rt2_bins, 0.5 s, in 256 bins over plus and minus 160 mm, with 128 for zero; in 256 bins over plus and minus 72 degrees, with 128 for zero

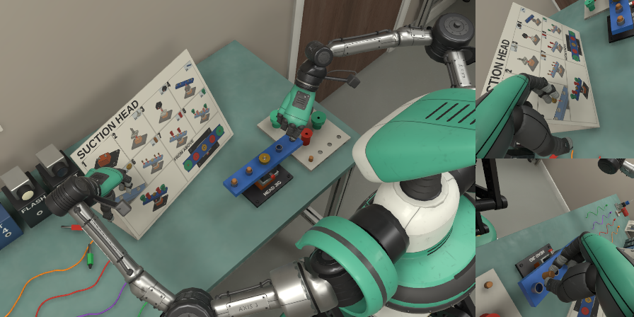R 404 -46 1001, 12 6 -99, -44 90 0, 1, tips 15 36 124, 16 57 125, 7 45 62, -10 42 56, -22 42 51. L 521 419 1051, 1 0 -100, -51 86 0, 65, tips 15 -7 125, 24 -87 126, 7 -87 125, -10 -41 66, -21 -39 59. Base. Camera -102 610 2099, 41 -37 -83, -68 -74 -1

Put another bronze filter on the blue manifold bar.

0 138 154 124 128 128 121 255 128 128 128 128 128 128 128 128 128 128 128 128 128 128 128 128 128 128 128 128 128 82 128 128 128 128 128 128 128 128 128 128 128 128 128 128 128 128 128 128
